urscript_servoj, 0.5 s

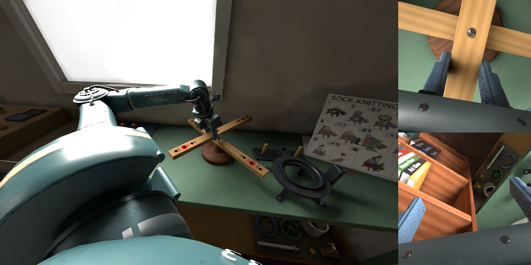R joints -24 139 53 89 -45 104 -143, 399 -257 405, 0 0 -100, 0 100 0, 110. L joints 97 90 -92 123 -98 77 33, 402 394 138, 34 -1 -94, 0 -100 1, 36. Torso joints 335. Base. Head 52 36. Camera 83 69 478, 49 64 -59, 79 -61 0
servoj([-0.4210, 2.4260, 0.9194, 1.5542, -0.7883, 1.8131, -2.4894]) # right
rq_move(0) # right
servoj([1.6946, 1.5745, -1.6069, 2.1392, -1.7023, 1.3518, 0.5831]) # left
rq_move(173) # left
set_torso([0.335])
set_base([0.000, 0.000, 0.0000])
set_head([0.9116, 0.6298])

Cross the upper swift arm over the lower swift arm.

servoj([1.6909, 1.5649, -1.6066, 2.1382, -1.7134, 1.3492, 0.5953]) # left
rq_move(254) # left
